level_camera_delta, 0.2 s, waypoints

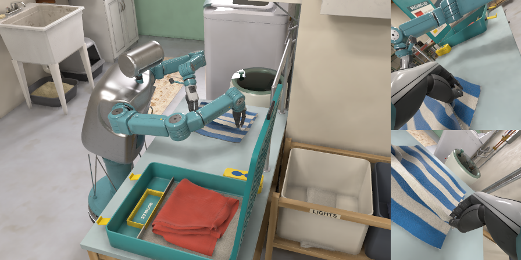R 169 1025 1491, -3 100 -8, 45 8 89, 0, tips 16 43 123, 22 57 126, 4 54 124. L -56 1026 1614, -5 99 -14, -39 11 91, 0, tips 15 -41 123, 21 -52 125, 4 -54 125. Base. Camera 1893, -2 57 82, 100 4 0

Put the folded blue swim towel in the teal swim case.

R499505497497500502500t503530484i497476488m501490495 L498504497499488502500t505469484i498522489m502512494
